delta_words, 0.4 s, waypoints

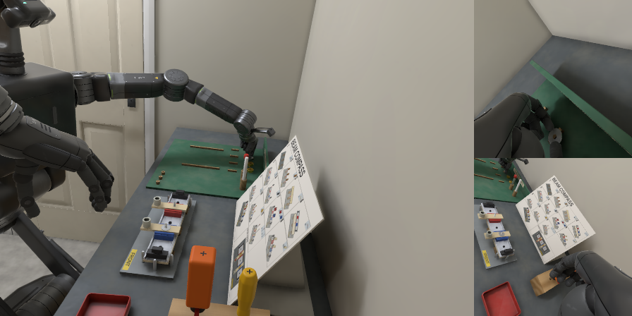R -218 281 387, 0 100 0, 84 0 54, 64, tips 14 7 124, 21 86 126, 4 87 126, -13 87 122, -27 89 109. L 120 580 1231, 0 100 0, -30 0 -95, 8, tips 18 -30 107, 18 -62 108, 7 -43 71, -10 -40 63, -21 -39 56. Base. Camera 593, 5 43 90, 99 -11 0

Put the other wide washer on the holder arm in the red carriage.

R right 0 tipaway 0 close 1t500500500i500500500m500500500r500500500l500500500 L up 16 close 8t500497498i500505497m500500496r500500496l500500498 B500500500
